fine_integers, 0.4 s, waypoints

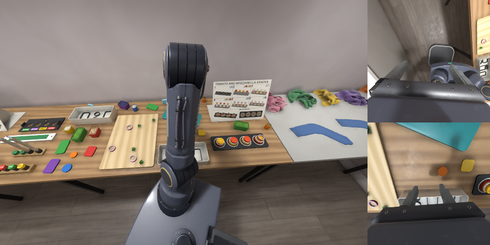R 177 -487 900, -1 0 -100, -89 -45 0, 55. L 334 270 1249, 0 0 -100, 0 -100 0, 110. Base. Head -70 52. Camera -3 -72 1523, 21 -58 -79, -94 -34 0
17687,-48698,90005,26704,-16524,-86,5500,33442,27032,124882,-31405,3,18,11000,0,0,0,-12243,9068

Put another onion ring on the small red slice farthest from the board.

28525,-38529,88923,26887,-16231,-42,5500,33474,27059,124866,-31418,4,18,11000,4,6,1,-12223,9057
